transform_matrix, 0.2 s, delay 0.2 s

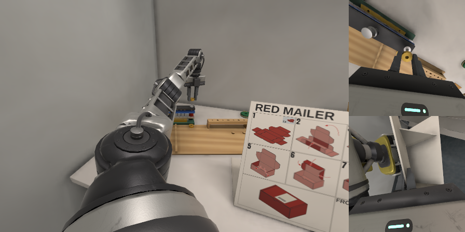R 242 -111 174, -46 35 -81, 87 0 -49, 3. L 345 695 150, 0 0 -100, 100 3 0, 27. Base. Head 74 29. Camera 66 87 405, 25 84 -48, 96 -28 0
right matrix: 0.171 0.869 -0.465 0.242 0.938 0.001 0.347 -0.111 0.302 -0.495 -0.815 0.174; gripper: 0.003
left matrix: -0.028 1.000 0.002 0.345 1.000 0.028 -0.004 0.695 -0.004 0.002 -1.000 0.150; gripper: 0.027
base: 0.000 0.000 0.000
head: 1.284 0.503

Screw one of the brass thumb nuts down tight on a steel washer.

right matrix: 0.173 0.866 -0.470 0.242 0.938 0.001 0.347 -0.111 0.301 -0.501 -0.812 0.175; gripper: 0.000
left matrix: -0.028 1.000 0.004 0.345 1.000 0.028 0.003 0.694 0.003 0.004 -1.000 0.129; gripper: 0.021
